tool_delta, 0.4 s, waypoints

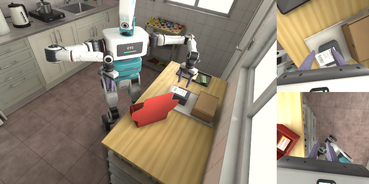R -140 769 827, 0 100 0, -80 0 59, 32. L 436 802 978, -1 100 0, 67 0 -74, 70. Base. Camera 932, 6 69 72, 100 -8 0

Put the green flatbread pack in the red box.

R500500500500500500500 L650510518500501473500 B500500500
